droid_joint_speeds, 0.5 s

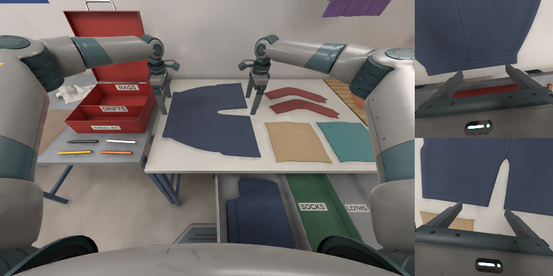R joints 95 30 -100 74 97 -84 -47, 726 -222 291, -1 1 -100, 100 0 -1, 128. L joints 99 28 -107 74 101 -80 -46, 725 210 291, -1 0 -100, -100 0 1, 128. Torso joints 656. Base. Head 0 51. Camera 132 0 755, 62 0 -79, 0 -100 0

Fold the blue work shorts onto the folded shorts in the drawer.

[-0.17, -0.17, 0.02, -0.42, -0.06, 0.08, -0.25, 0.00, -0.19, -0.17, 0.03, -0.44, -0.03, 0.05, -0.23, 0.00, 0.000, 0.000, 0.000, 0.000, 0.00, 0.00]
